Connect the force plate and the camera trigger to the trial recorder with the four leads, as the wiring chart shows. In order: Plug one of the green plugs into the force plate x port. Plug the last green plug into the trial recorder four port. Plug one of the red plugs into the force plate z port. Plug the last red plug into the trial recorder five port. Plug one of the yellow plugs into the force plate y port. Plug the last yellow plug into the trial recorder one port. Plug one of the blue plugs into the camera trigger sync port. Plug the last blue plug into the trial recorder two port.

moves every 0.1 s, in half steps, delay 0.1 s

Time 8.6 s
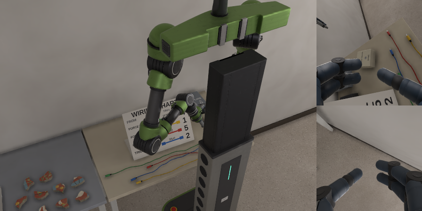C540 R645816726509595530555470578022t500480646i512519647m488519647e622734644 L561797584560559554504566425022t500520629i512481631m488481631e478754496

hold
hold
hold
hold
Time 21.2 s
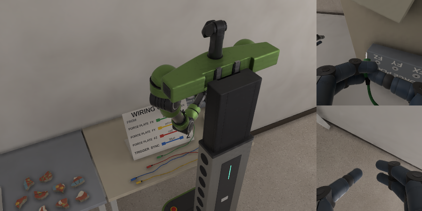C540 R645865726509595530555470578022t500480646i512519647m488519647e621783644 L569836669525580554410540482000t500507627i512503627m488487632e526799570

L431510527520504546500
L433510520520504548500t500485489i500507495m500517490
L436510517520502548500t500484488i500508494m500519489
L439510514520502546500t500485489i500508495m500517490
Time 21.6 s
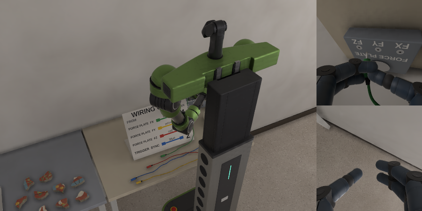C540 R645865726509595530555470578022t500480646i512519647m488519647e621783644 L558838675507579561402518487000t500507627i512503627m488487632e526799569

L443508511519502544500i500508494m500518489
L448508507518502541500t500487491i500506496m500515491
L457506504514500533500t500491495i500503498m500513494
L470502503512500526500t500493496i500501499m500510495
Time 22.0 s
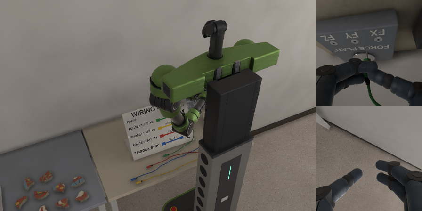C540 R645865726509595530555470578022t500480646i512519647m488519647e621783644 L547839677487571570401492489000t500507627i512502628m488487632e525800567

L481502499m500510495
hold
L495500497501500504500
hold
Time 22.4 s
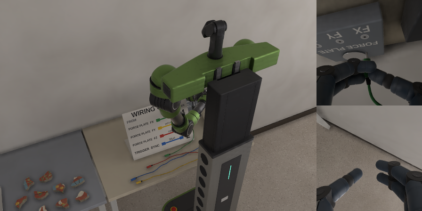C540 R645865726509595530555470578022t500480646i512519647m488519647e621783644 L544840678481567572402484489000t500507628i512501628m488488632e525801566

hold
hold
hold
hold
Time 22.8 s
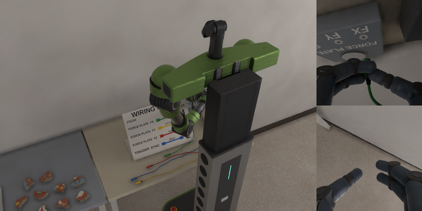C540 R645865726509595530555470578022t500480646i512519647m488519647e621783644 L544840678480566572402483489000t500507628i512501628m488488632e525801566

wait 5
L500508500504500499500
L500518500506500498500
L501524502506500500500
L500526500506500500500
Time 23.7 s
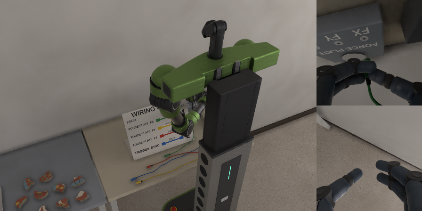C540 R645865726509595530555470578022t500480646i512519647m488519647e621783644 L544841678481565573402484489000t500507628i512501628m488488632e525801566

L500522500
L499518498
L501514498
L501512498
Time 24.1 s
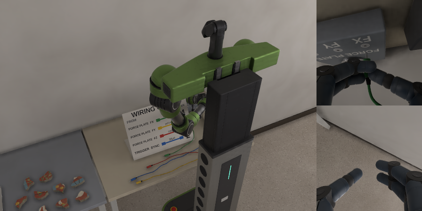C540 R645865726509595530555470578022t500480646i512519647m488519647e621783644 L544845678480564575402484488000t500507628i512501628m488488632e525800567

L499510498
L499508498
L499508498
L499508498
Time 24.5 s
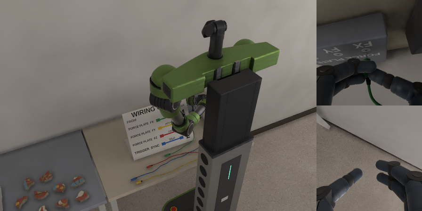C540 R645865726509595530555470578022t500480646i512519647m488519647e621783644 L544847679481564575402484488000t500507628i512501628m488488632e526800567

hold
Lt500490494i500505497m500512494
Lt500489492i500506496m500513493
Lt500487491i500507495m500515492
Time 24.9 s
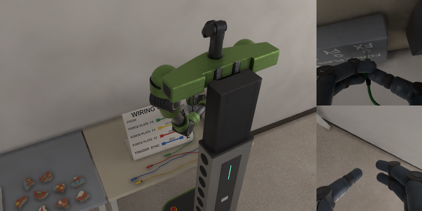C540 R645864726509595530555470578022t500480646i512519647m488519647e621783644 L544847679481563575402484488000t500507628i512501628m488488632e526800567

Lt500485489i500508494m500516491
Lt500484487i500509493m500518489
L499502496t500483487i500509493
L499498496
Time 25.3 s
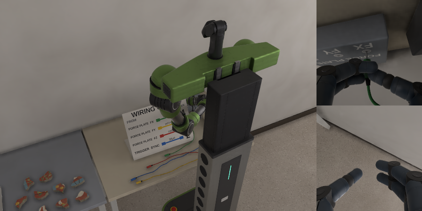C540 R645865726509595530555470578022t500480646i512519647m488519647e621783644 L544848679481563575402484488000t500507627i512503627m488487632e526800567

L497494497
L497490497
L497488497t500484489i500507495m500518490
L498490499501498498500t500488492i500505497m500515492
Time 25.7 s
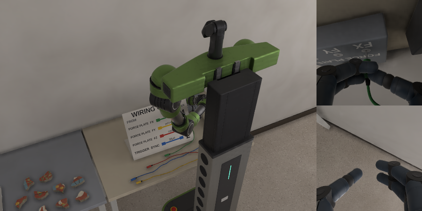C540 R645865726509595530555470578022t500480646i512519647m488519647e621783644 L544847679481564575402484488000t500507627i512503627m488487632e526800567

L498494499501496498500t500491495i500502499m500512494
L496498501501496496500t500492496i500501499m500511495
L496500501t500492495
L498504501i500503498
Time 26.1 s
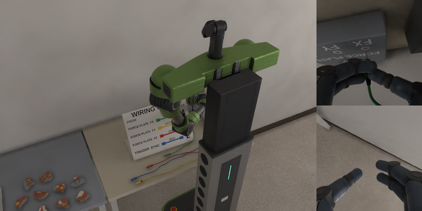C540 R645865726509595530555470578022t500480646i512519647m488519647e621783644 L544846679480564575402485487000t500507629i512501629m488488632e526800567

L499506498
L499506498
L499506496
L499506496
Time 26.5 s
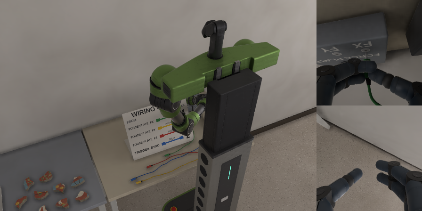C540 R645865726509595530555470578022t500480646i512519647m488519647e621783644 L544847679480564574402486486000t500507629i512501629m488488632e526800568

L499506496
Lt500491494i500504497m500512494
Lt500489492i500505496m500513493
Lt500487491i500507495m500515492
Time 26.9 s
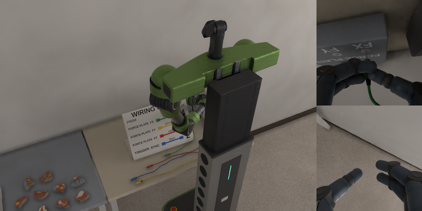C540 R645864726509595530555470578022t500480646i512519647m488519647e621783644 L544848679480564575402486486000t500507628i512502628m488488632e526800568

Lt500486489i500508494m500516490
Lt500484488i500509494m500518490
Lt500483486i500510493m500519488
L497500497i500509493
